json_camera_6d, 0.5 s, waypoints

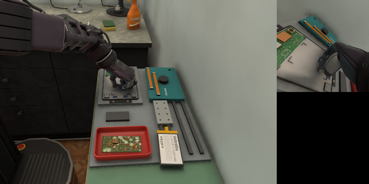R -48 -10 682, -6 79 61, 100 6 2, 5, tips 15 26 90, 15 50 92, 5 37 56, -9 35 50, -18 34 46. Base. Camera 1317, 5 -79 -61
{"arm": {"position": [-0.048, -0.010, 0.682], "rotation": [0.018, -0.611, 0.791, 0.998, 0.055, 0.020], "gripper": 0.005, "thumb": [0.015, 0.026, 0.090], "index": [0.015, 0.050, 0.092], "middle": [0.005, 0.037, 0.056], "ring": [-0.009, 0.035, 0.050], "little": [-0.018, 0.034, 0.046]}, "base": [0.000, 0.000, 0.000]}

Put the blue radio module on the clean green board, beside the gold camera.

{"arm": {"position": [-0.042, -0.041, 0.702], "rotation": [-0.022, -0.614, 0.789, 0.998, 0.033, 0.053], "gripper": 0.000, "thumb": [0.015, 0.028, 0.089], "index": [0.016, 0.047, 0.091], "middle": [0.005, 0.037, 0.056], "ring": [-0.009, 0.035, 0.050], "little": [-0.018, 0.034, 0.046]}, "base": [0.000, 0.000, 0.000]}
